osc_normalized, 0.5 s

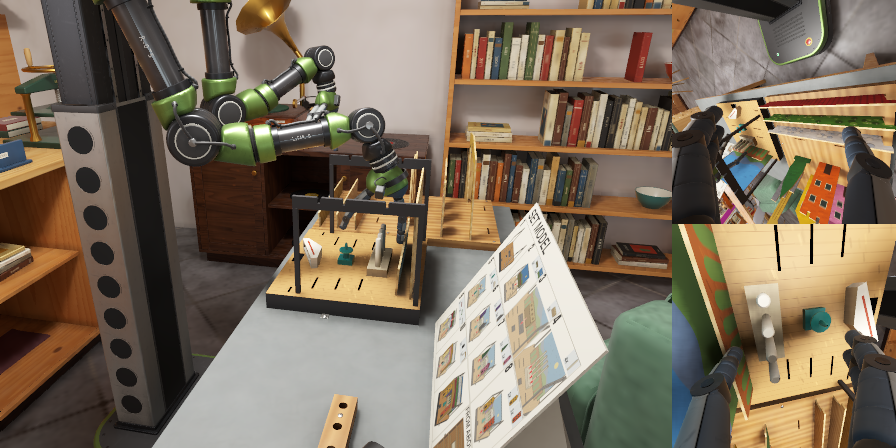R 536 -48 95, -17 1 -98, -98 0 17, 114, tips 0 -57 152, 12 73 147, -12 74 147. L 314 379 202, 0 -56 -83, 36 77 -52, 126, tips 0 75 146, 12 -74 147, -12 -75 147. Base. Camera 659 -1084 529, -19 91 -38, 98 20 0

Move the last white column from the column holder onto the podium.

[-0.044, -0.073, 0.244, 0.110, -0.001, -0.309, -1.00, 0.000, 0.053, 0.044, 0.000, 0.000, 0.000, 0.000, 0.000, 0.000, 0.016, 0.000, -0.005, 0.000, 0.000, 0.000, -1.00, 0.000, 0.000, 0.000, 0.000, 0.000, 0.000, 0.000, 0.000, 0.000, 0.005, 0.000, 0.000]
